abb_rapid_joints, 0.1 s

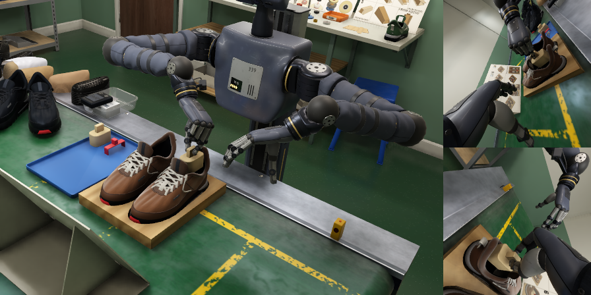R joints 93 20 -82 105 77 -56 -9, 493 95 961, 40 4 -92, -2 100 3, 3, tips 16 33 124, 16 56 126, 7 45 63, -10 43 56, -22 42 51. L joints 81 79 -64 110 108 -57 -44, 521 301 1002, 40 -2 -92, -37 91 -18, 96, tips 15 12 123, 21 -106 124, 4 -106 125, -13 -107 122, -28 -104 102. Torso joints 580. Base. Camera 1322 759 1608, -71 -49 -51, -61 79 9
T_ROB_R: MoveAbsJ [93.1,20.2,-82.4,105.1,77.3,-56.5,-9.4], vmax, fine, tool0;
T_ROB_R: g_MoveTo 2.7;
T_ROB_R: Set_thumb [15.8,32.9,124.1];
T_ROB_R: Set_index [16.0,56.1,125.8];
T_ROB_R: Set_middle [6.6,44.9,62.9];
T_ROB_R: Set_ring [-9.9,42.9,55.7];
T_ROB_R: Set_little [-21.7,41.6,51.1];
T_ROB_L: MoveAbsJ [80.7,78.6,-63.6,110.0,107.9,-56.9,-44.0], vmax, fine, tool0;
T_ROB_L: g_MoveTo 96.0;
T_ROB_L: Set_thumb [14.9,12.4,122.6];
T_ROB_L: Set_index [21.4,-105.7,124.0];
T_ROB_L: Set_middle [4.4,-106.0,125.4];
T_ROB_L: Set_ring [-12.5,-107.1,121.8];
T_ROB_L: Set_little [-27.8,-104.0,102.4];
Set_torso [579.9];
Set_base [0.0,0.0,0.0];

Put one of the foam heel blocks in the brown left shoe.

T_ROB_R: MoveAbsJ [90.1,20.4,-84.1,105.9,73.4,-54.5,-8.3], vmax, fine, tool0;
T_ROB_R: g_MoveTo 0.1;
T_ROB_R: Set_thumb [17.1,41.9,121.5];
T_ROB_R: Set_index [18.0,46.9,122.5];
T_ROB_R: Set_ring [-10.0,43.2,55.5];
T_ROB_R: Set_little [-21.3,41.6,51.1];
T_ROB_L: Set_thumb [15.6,11.6,123.4];
T_ROB_L: Set_index [21.4,-106.0,124.0];
T_ROB_L: Set_ring [-12.5,-107.3,121.8];
T_ROB_L: Set_little [-27.7,-104.5,102.2];
Set_base [-0.1,0.0,0.0];
